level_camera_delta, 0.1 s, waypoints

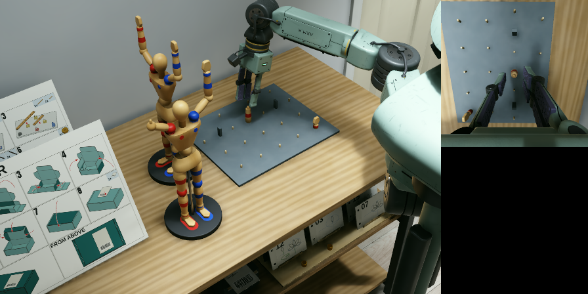R 31 964 1294, -17 98 -12, -58 0 82, 33. Base. Camera 1058, -3 66 75, 100 5 0

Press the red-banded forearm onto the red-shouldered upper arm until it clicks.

R501499501 B500500500
